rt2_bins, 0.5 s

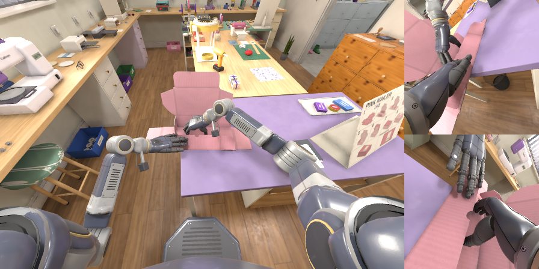R 550 15 817, 15 0 -99, 10 100 1, 78, tips 15 1 124, 21 93 126, 4 95 125, -12 95 122, -28 96 107. L 438 143 808, 10 -11 -99, -54 83 -15, 27, tips 55 -104 74, 26 -139 102, 5 -153 102, -10 -144 99, -40 -124 84. Base. Head -2 51. Camera 102 -1 1375, 63 -2 -78, -3 -100 0

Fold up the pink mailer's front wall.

0 128 128 128 128 128 128 51 129 127 127 128 130 128 128 128 128 128 128 128 128 128 128 117 128 135 114 132 120 182 128 128 128 128 128 128 128 128 129 123 126 125 128 128 128 128 128 128 128 128
